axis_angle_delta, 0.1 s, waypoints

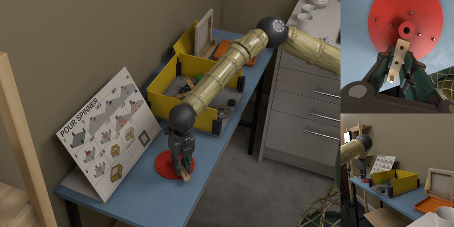R 707 333 35, 0 0 -100, -69 -72 0, 21. Base. Camera 331 1327 1173, 30 -71 -64, -92 -38 -1

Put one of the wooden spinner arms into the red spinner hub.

position: 0.1 0.1 -2.1; gripper: 0.0
base: 0.0 0.0 0.0
